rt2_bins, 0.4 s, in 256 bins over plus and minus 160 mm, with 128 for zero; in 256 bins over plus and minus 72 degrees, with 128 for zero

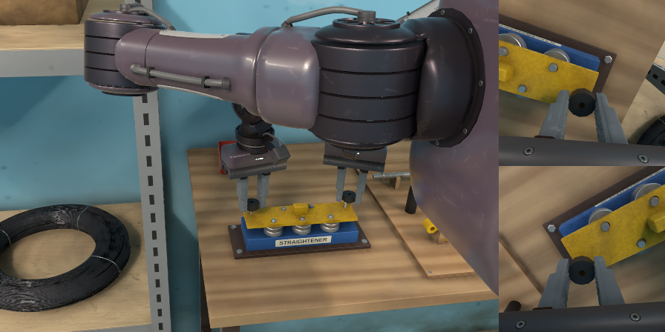R 466 30 93, 0 0 -100, 45 89 -1, 25. L 473 222 95, -1 0 -100, -18 98 0, 26. Base. Camera -343 430 656, 84 -21 -50, -22 -98 3

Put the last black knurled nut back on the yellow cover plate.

0 135 128 127 128 127 133 255 137 126 127 128 128 144 255 128 128 128
